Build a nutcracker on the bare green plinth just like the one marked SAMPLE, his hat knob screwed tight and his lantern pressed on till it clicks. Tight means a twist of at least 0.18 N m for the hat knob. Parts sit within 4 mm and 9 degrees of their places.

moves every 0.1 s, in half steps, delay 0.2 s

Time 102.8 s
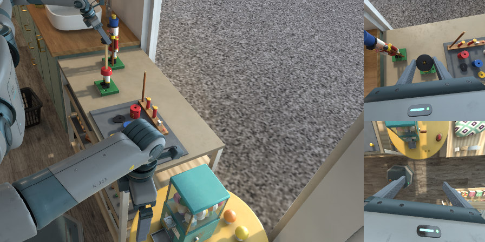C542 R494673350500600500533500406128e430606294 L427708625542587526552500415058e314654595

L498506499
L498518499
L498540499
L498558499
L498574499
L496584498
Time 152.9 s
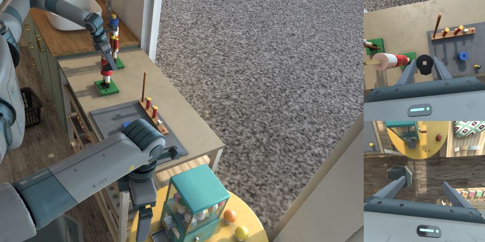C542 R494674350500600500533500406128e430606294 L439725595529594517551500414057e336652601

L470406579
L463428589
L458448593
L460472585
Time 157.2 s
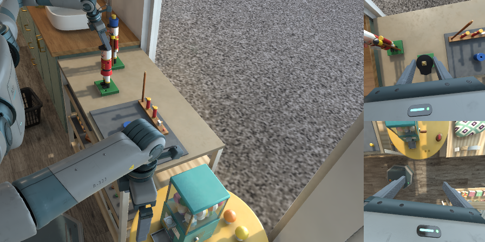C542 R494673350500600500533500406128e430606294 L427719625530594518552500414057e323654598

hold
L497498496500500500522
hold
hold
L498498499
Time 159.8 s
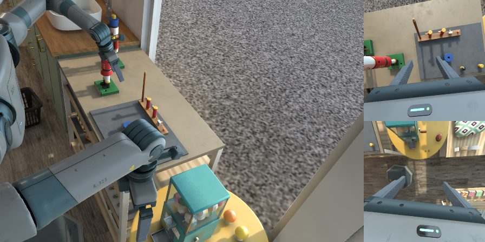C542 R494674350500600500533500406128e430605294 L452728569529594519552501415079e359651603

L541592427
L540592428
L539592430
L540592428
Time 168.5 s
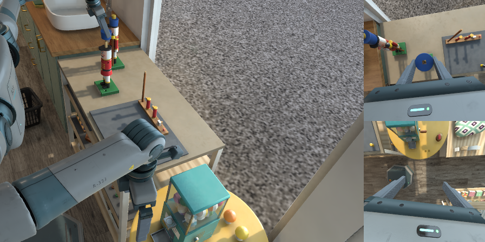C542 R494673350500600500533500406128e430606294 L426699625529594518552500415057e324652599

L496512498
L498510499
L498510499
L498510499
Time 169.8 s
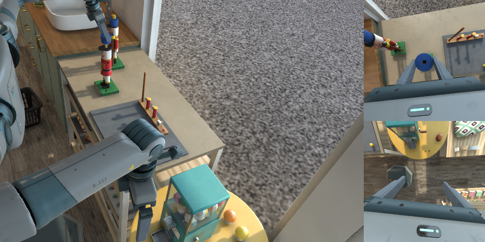C542 R494673350500600500533500406128e430606294 L426705625529594518552500415057e323653598

L498536499
L497534496
L497526496
L497512496
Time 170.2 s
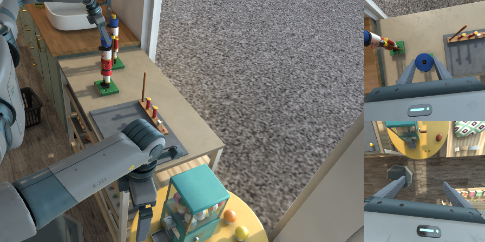C542 R494673350500600500533500406128e430606294 L426710625529594518552500415057e323653598

hold
hold
hold
L498500499500500500522
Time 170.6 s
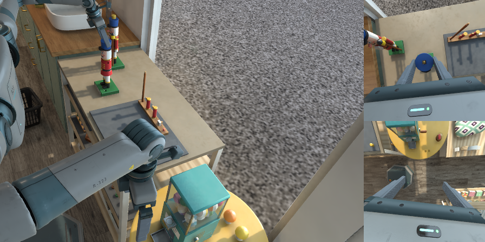C542 R494673350500600500533500406128e430606294 L426713625529594518552500415057e322654598

hold
hold
hold
L498496499
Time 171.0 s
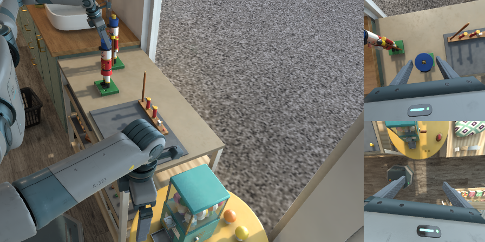C542 R494674350500600500533500406128e430606294 L426713625529594518552500415079e322654598

L496486496
L493474492
L487456478
L487440460499500502497
L490432430497500505500
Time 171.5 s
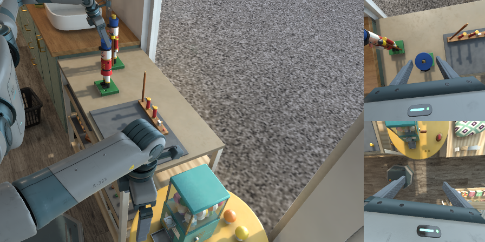C542 R494673350500600500533500406128e430606294 L426710624529594518552500415079e322654598

L495432406496500507496
L502438389494500508500
L508444381494500508497
L514458377493500510500
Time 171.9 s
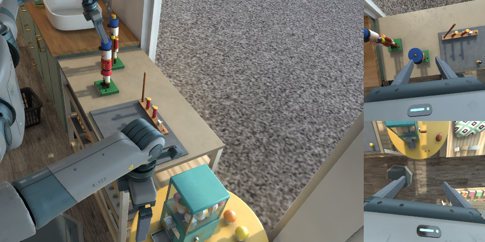C542 R494673350500600500533500406128e430606294 L424699611527595517552500415074e322653598

L520474376495502511497
L528498376493502510500e581478513
L536518379494500508495
L545540386494500508500
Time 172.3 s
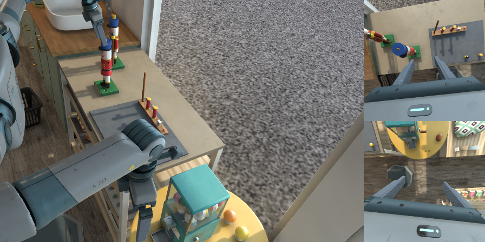C542 R494674350500600500533500406128e430605294 L427692589522597514552501415068e332650600

L549556393494500508496
L550564400494502508500
L550568404495500506497
L550568404495500506500e616506491
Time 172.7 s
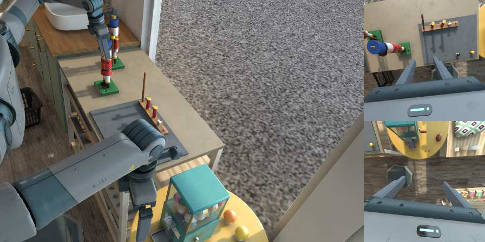C542 R494674350500600500533500406128e430605294 L435698571517598511552501415059e349647603

L550570404495500506496e619510486
L550570404496502504500e617514480
L547570405496502504500
L547572405496500504500
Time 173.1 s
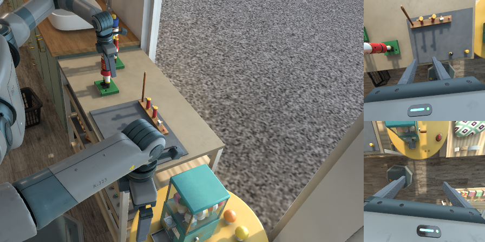C542 R494673350500600500533500406128e430606294 L446713552512599508552501415052e370648601

L545572406496500504496
L545572406496500504500
L542574407
L542576407496500503500e601544445
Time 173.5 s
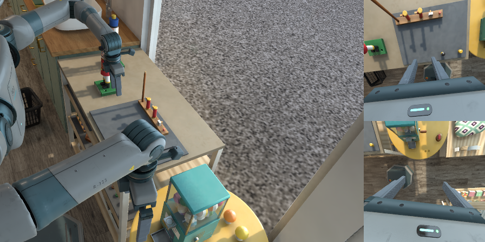C542 R494674350500600500533500406128e430606294 L454724537509599507552501415048e392653596

L542576407495500502500
L539576408496500503500
L538578410496500503500
L537578409496500503500
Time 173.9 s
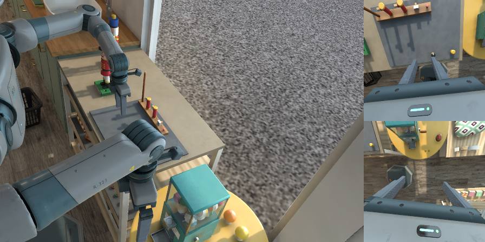C542 R494674350500600500533500406128e430606294 L463740518505600504552501415048e411661586

L537578409496500503500e572554427
L537578409496500503500
L537578409
L536580411496502503500
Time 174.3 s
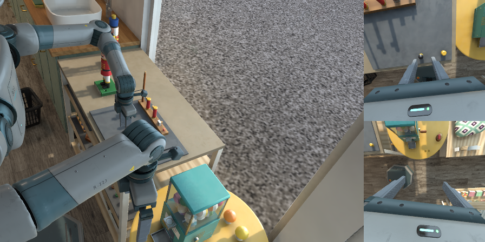C542 R494674350500600500533500406128e430606294 L471755501502600503552501415048e425672573

L534578414
L529576429497500501500
L521572448e523548440
L512558472498500499500e512532463
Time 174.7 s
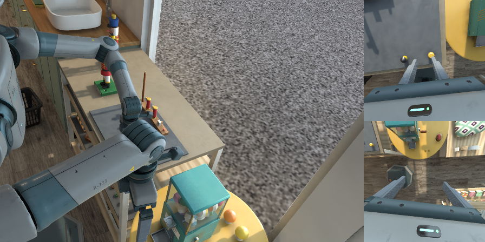C542 R494674350500600500533500406128e430606294 L478770484500600501551501414048e436682558

L504540488
L500520500
hold
hold
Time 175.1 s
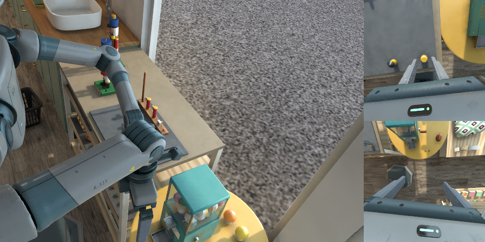C542 R494674350500600500533500406128e430606294 L480780479500600501552501414048e439689550

hold
hold
hold
L496498503
hold
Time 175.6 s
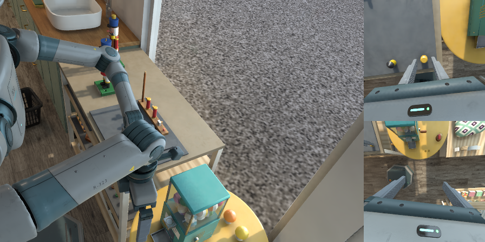C542 R494674350500600500533500406128e430606294 L480781479500600500552500414048e439690550

L496498503
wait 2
L497504501
L497512501
L497524501
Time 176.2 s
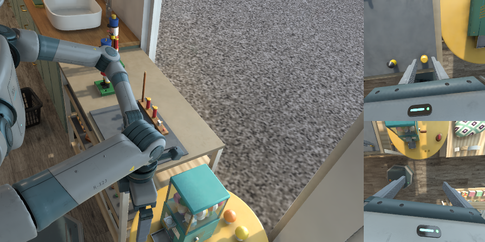C542 R494674350500600500533500406128e430606294 L480780479500600500552500414048e439690550

L499532502
L499530502
L499522502
L497512501
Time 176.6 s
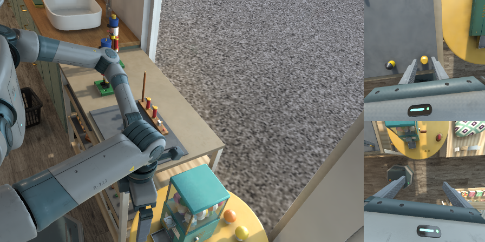C542 R494674350500600500533500406128e430606294 L480784479500600500552500414048e438692549

hold
hold
L497498501500500500460
L497498501500500500460
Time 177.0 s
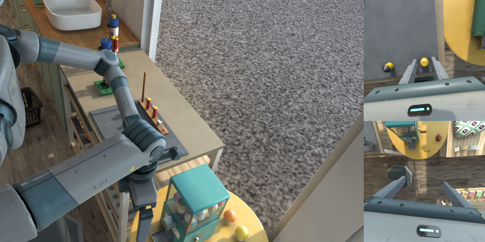C542 R494674350500600500533500406128e430606294 L480788479500600500552500414048e438694548

L499498502500500500472
hold
hold
L497498501
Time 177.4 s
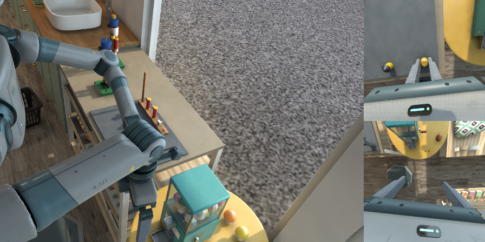C542 R494674350500600500533500406128e430606294 L480788479500600500552500414026e438694548

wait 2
L496488503
L495474506500498500500
L491456522500490500500
L483446543500482500500
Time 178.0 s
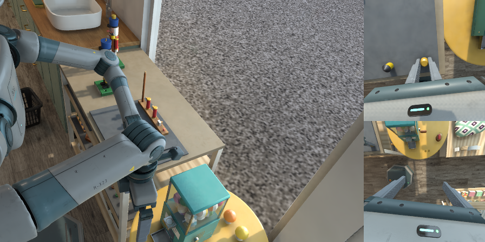C542 R494674350500600500533500406128e430606294 L480787479500600500552500414026e438694549

L474442570500470500500e466466568
L464440589500462500500e453462581
L461440601500458500500e443460588
L459440605499456502500e435464586
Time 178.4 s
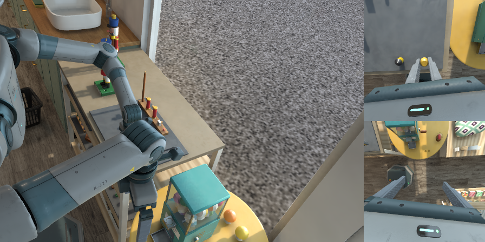C542 R494674349500600500533500406128e430606294 L478779486500600501560500420026e435689556

L461440606499456502500e430464581
L461440606499454502500e428460578
L458438606502454501500
L458436606502454501500
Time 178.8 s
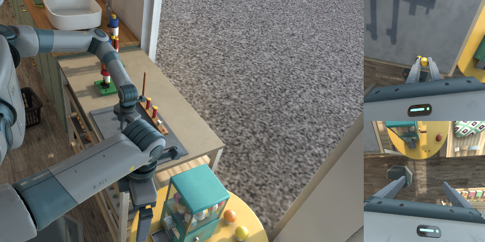C542 R494674350500600500533500406128e430606294 L470767507500600500582500442026e423682573

L458436606500456500500
L458436606500456500500
L458436606499456502500e413456553
L457436604501454503500e417454546
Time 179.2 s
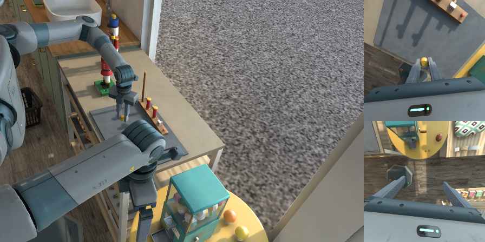C542 R494674350500600500533500406128e430606293 L463755526501600500595499468026e407675586

L459434605502454501500e411454543
L456434606502456501500
L456432606500456500500
L456432606500456500500
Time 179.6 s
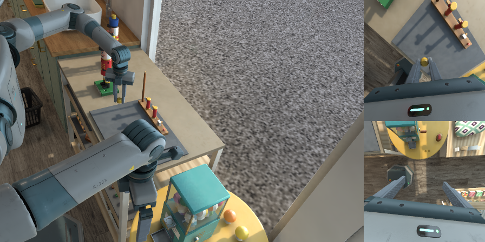C542 R494674350500600500533500406128e430606293 L456743545500600500600500496026e390667595

L458434606500454500500
L459434605499454502500
L459436605501454503500
L457436604502456501500
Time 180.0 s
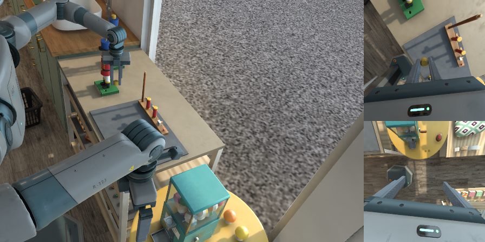C542 R494674350500600500533500406128e430606294 L448731565500600500597500525026e373660601

L457438604502456501500e434474507
L457438604500456500500e440476504
L459440605502456501500e451480500
L459440605502454501500e458484499
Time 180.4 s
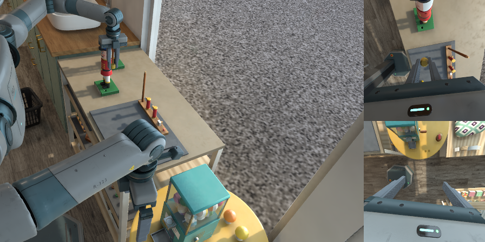C542 R494674350500600500533500406128e430606294 L441720584500600499586501551026e359656603

L459442605502454501500e462486499
L459442605502456501500
L458444602502456501500
L460446598502458501500
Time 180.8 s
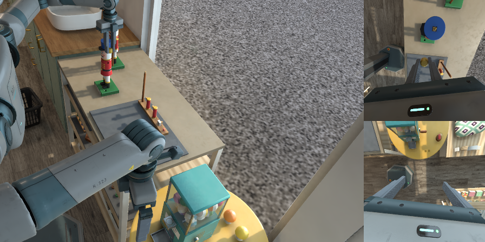C542 R494674350500600500533500406128e430606294 L435711601500600499570501571026e350652603

L466460586502462501500
L471476571502470501500
L480498544502480501500
L489512521
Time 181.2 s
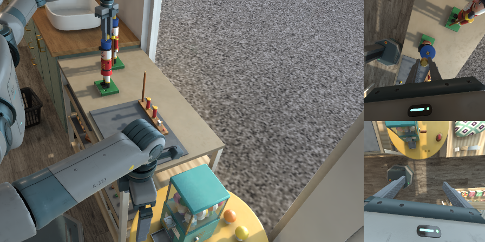C542 R494673350500600500533500406128e430606294 L427701620499600499547501588026e346651603

L497514505
L498508499
hold
hold
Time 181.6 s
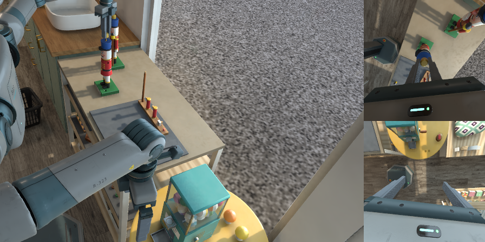C542 R494673350500600500533500406128e430606294 L425702625499600499541501591026e345651602

hold
hold
hold
L499498497
L500498496
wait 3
